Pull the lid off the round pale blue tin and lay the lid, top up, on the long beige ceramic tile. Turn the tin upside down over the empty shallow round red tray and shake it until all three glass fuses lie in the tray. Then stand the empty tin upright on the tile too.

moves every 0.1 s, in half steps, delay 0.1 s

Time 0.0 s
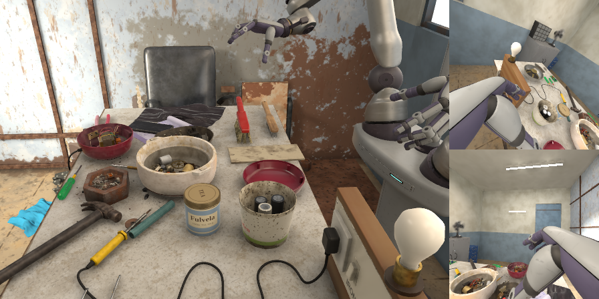C529 R523578574451561438418444510105t516488636i528615637m506616638r482616634 L592580440425557534523474594106t517512636i528385637m505384638r482384634

hold
R501504498499496497500 L493496496496502502500
R504512493500490493500 L482490487488504504500
R505522487500484484500 L462482477480508509500
R508530484501478475500 L444472473474514512500
R509536485503476467500 L427464475469522516500
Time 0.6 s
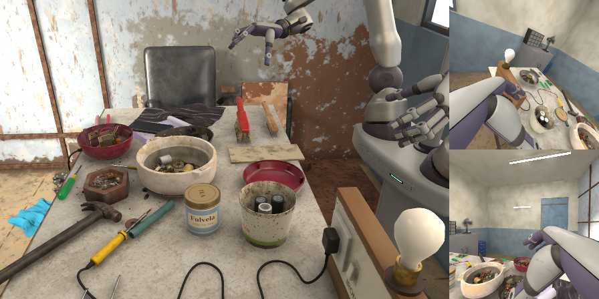C529 R525583571466566433411454500105t516488636i528615637m505616638r482616634 L584576435424557531530489595106t517512636i528385637m505384638r482384634

R511538486508478463500 L418462481470528519500
R509538489516482461500 L413464490472532520500
R506536494520490463500 L414468500475536518500
R499536497522498467500 L413476509477540514500
R490536501526506472500 L413482513478542510500
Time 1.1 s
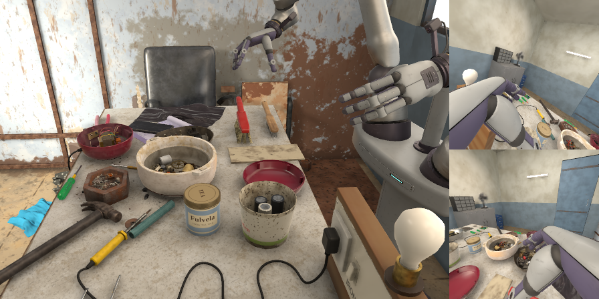C529 R528593569499580441402487484105t516488636i528615637m506616638r482616634 L561568435426553541557519580106t517512636i528385637m506384638r482384634

R476536502527512479500 L414492518478542505500
R461538502526518488500 L418502523480540502500
R441538493520520498500 L416514527480542498500
R424536480508520510500 L418522528481540493500
R414532472498518522500 L417534525478538487500
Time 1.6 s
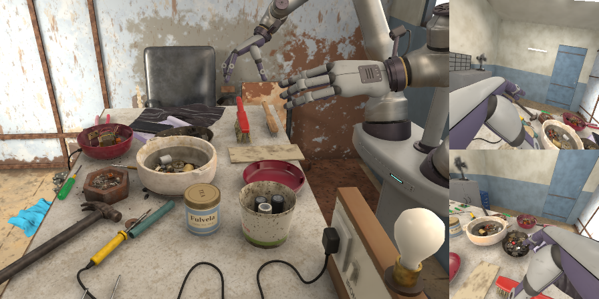C529 R514604567498590456400497498105t516488636i528615637m506616638r482616634 L538570442446562557584531546106t517512636i528385637m505384638r482384634

R416520473494518534500 L421542523477536484500
R416512468489518538500 L417552518475530480500
R419506461485514537500 L417560513472526476500
R423498446478506536500 L416564508469520474500
R429494439472498527500 L416566503464514474500
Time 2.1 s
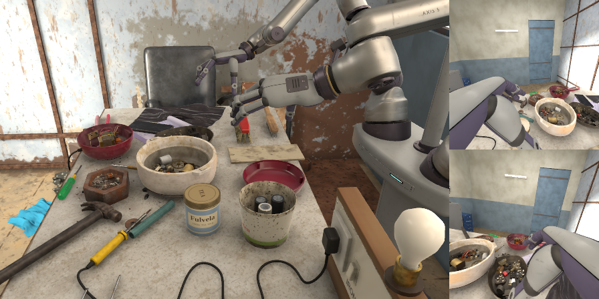C529 R491605556466578447406467512105t516488636i528615637m505616638r482616634 L517586446478584550598518513106t517512636i528385637m506384638r482384634

R443490428465488519500 L416562501462508477500
R456490422463478511500 L415562498461502479500
R471492424464472502500 L417560494459494482500
R484496430466470494500 L419558496457490486500
R495498439471470490500 L428552496461488491500
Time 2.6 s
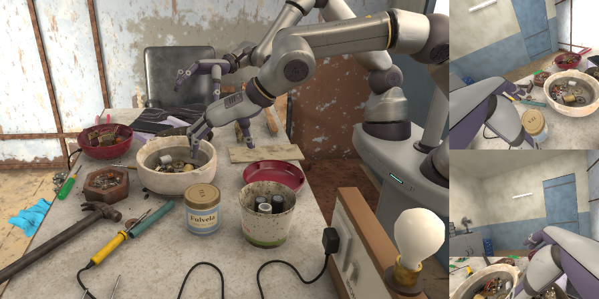C529 R481601534476555420407464504105t516488636i528615637m506616638r482616634 L496604444498598517600501509106t517512636i528385637m505384638r482384634

R501504452479474488500 L441550497468488495500
R503504467486482489500 L463542496478492498500
R502504480491488492500 L484536500488496500500
R502502489 L496524500
R499502497498498499500 L498512499
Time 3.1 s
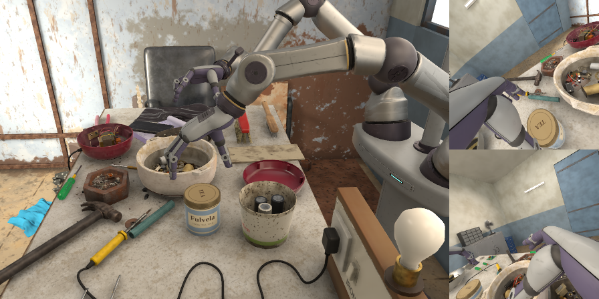C529 R482602524494547412404472492105t516488636i528615637m505616638r482616634 L487615444500600500599500515106t517512636i528385637m505384638r482384634

hold
hold
L500502500
L500516500500502500500
L502534501500506500500
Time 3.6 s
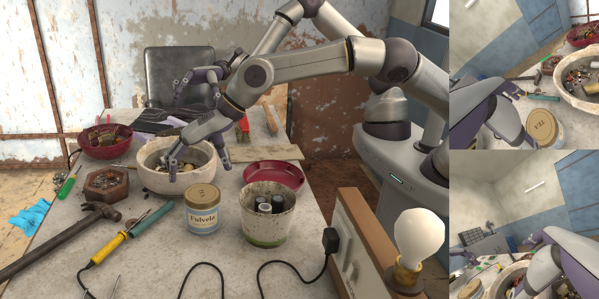C529 R482602524494546412404472492105t516488636i528615637m505616638r482616634 L487616443500600500599500515106t517512636i528385637m505384638r482384634

L502548501500506500500
L502554501500506500500
L500552500
L500546500500502500500t500498501i500503501m500503500r500503500
L499536502t500492501i499508501m500508500r501508500
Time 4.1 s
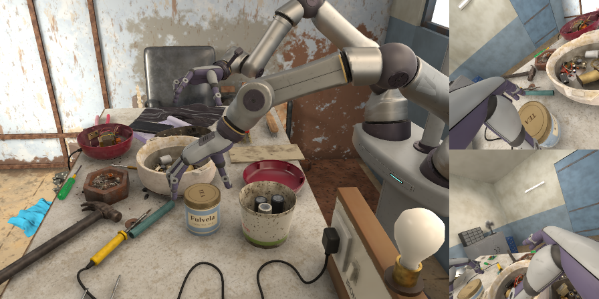C529 R482602525494546412404472492105t516488636i528615637m506616638r482616634 L488630444500600500599500511106t517512636i528386637m505385638r482384634

L500526500t500494501i499506501m500501500r501506500
L500514500t500477504i499513502m500508500r501507500
Lt500497500i500501500m500504500r500503500
Lt500499499i500502499r500504500
Lt500499500i500501500m500502500r500503500
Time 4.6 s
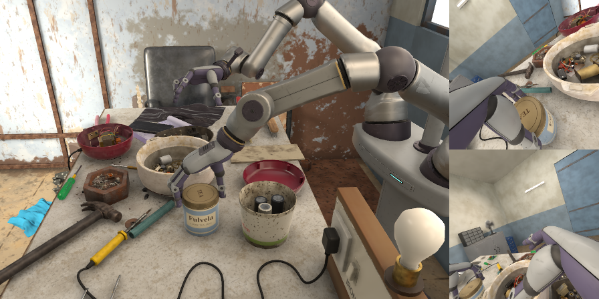C529 R482602525494546412404472492105t516488636i528615637m505616638r482616634 L488633444500600500599500510089t517500638i527394639m505393638r483393634

Lt501473500i499516501m500510500r500505500
Lt502450494i498529500m500517499r500505500
Lt503448490i498532498m500518498
hold
Li498532498m500518498
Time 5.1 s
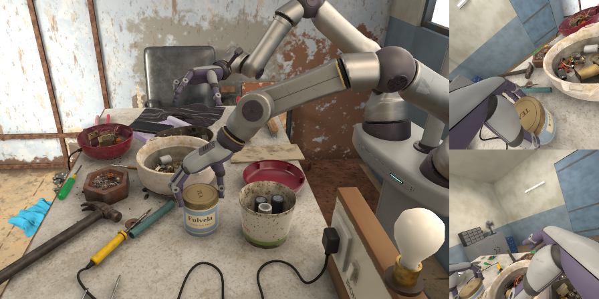C529 R482602525494546412404472492105t516488636i528615637m506616638r482616634 L488633444500600500599500510081t516494638i527397639m505396638r484399634

hold
Lt505451490
hold
L500496500
L500476500
L501450503501500503500
L501428510
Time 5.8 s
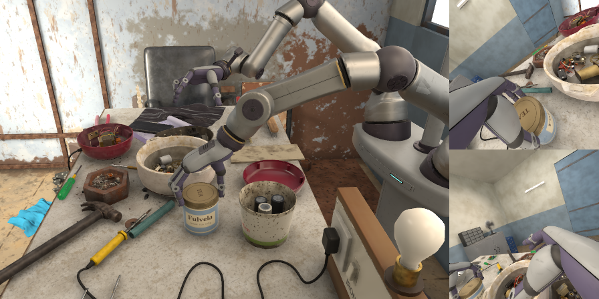C529 R482602525494546412404472492105t516488636i528615637m505616638r482616634 L487630444500600500599500510081t516494638i527398639m506396638r484399634

L499410521500500504500
L497408540501498505500
L497408556503498507500
L496426572502498508500
L494434583503498511500
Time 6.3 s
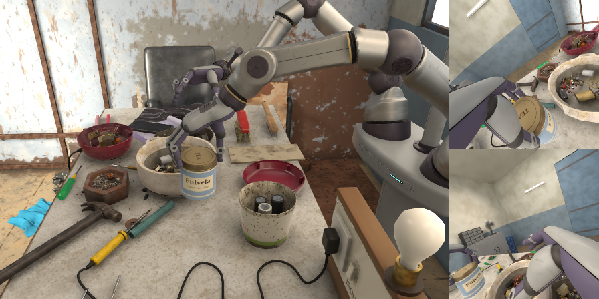C529 R482602525494546412404472492105t516488636i528615637m505616638r482616634 L487609452496600501599504511081t516494638i527398639m505396638r484399634

L494446592503498511500
L493452596503498511500
L493458601503496514500
L492466603503496514500
L491476604503498514500
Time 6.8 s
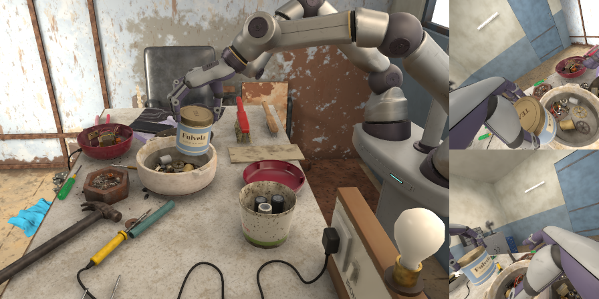C529 R482602524494546412404472492105t516488636i528615637m506616638r482616634 L484593480483599503598516515081t516494638i527398639m506396638r484399634

L493488605504498512500
L493508596504498512500
L494526583503498511500t506451490
L496530558502498508500
L498524534
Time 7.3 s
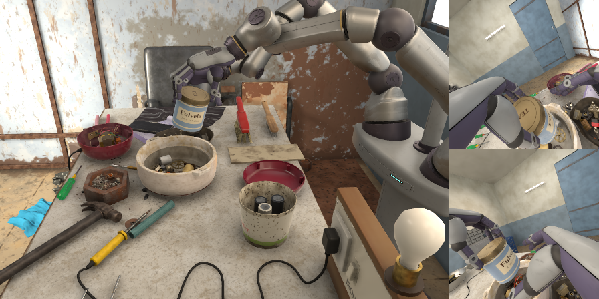C529 R482602525494546412404472492105t516488636i528615637m505616638r482616634 L482594506473596505595526517081t517494638i527397639m505396638r484399634

L499516513
L500506504502500501500
hold
hold
hold
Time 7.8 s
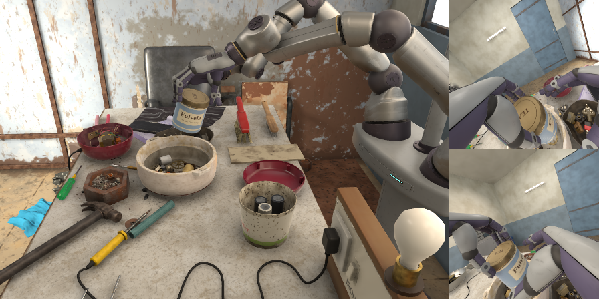C529 R482602525494546412404472492105t516488636i528615637m505616638r482616634 L482597508472596506595527518081t517494638i527397639m505396638r484399634

hold
L499498497
hold
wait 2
R492502479
R482506456502500501500t500502501i500497501m500497500r500497500
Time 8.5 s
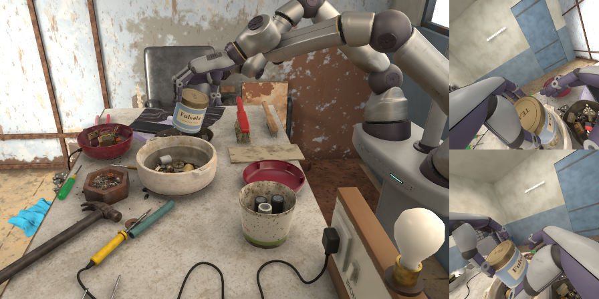C529 R482602524494546412404472492105t516488636i528615637m505616638r482616634 L482597508472596506595527518081t517494638i527397639m506396638r484399634

R477512442t500505501i500495501m500495500r500495500
R478516440t500507501i499493501m500493500r501493500
R486518450t500511501i499489500m500489500r501489500
R494516464m500495500r500495500 Lt503451490
R498510480t500513501i500495501m500497500r500496500
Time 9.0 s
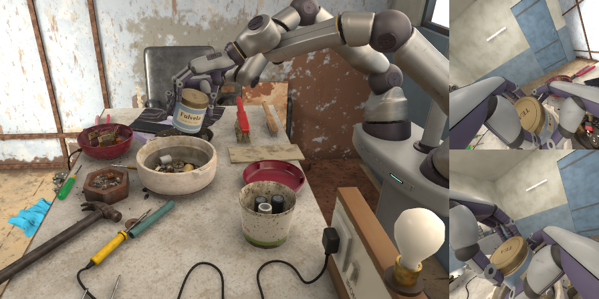C529 R477605510494547412405472492091t517498637i527604639m505606638r483606634 L482597508472596506595527518081t517494638i527397639m506396638r484399634

R499504495t500499500i500501500m500498500r500499500
Rt500501500m500495500r500495500
Rt500496499i500504499
Rt500497499m500495500r500495500
Rt500503500i500498500m500498500
